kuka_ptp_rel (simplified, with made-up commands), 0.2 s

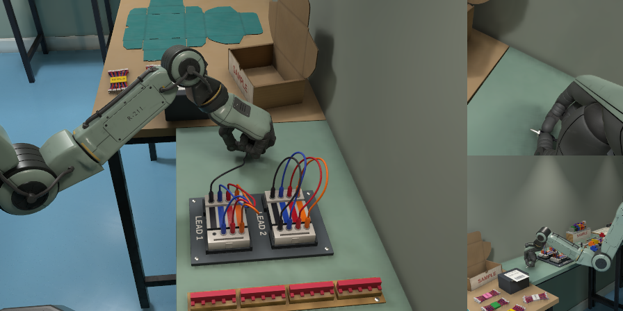R joints -28 16 101 -19 -85 39, 625 236 10, 2 10 -99, 97 -22 0, 0, tips 22 44 128, 25 65 131, 8 54 76, -13 51 68. Torso joints 557. Base. Camera 516 -525 633, 8 77 -64, 100 -9 1

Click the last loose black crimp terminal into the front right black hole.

PTP_REL {A1 0.00, A2 0.58, A3 1.12, A4 0.04, A5 -1.61, A6 -0.57}
GRIP(0.1)
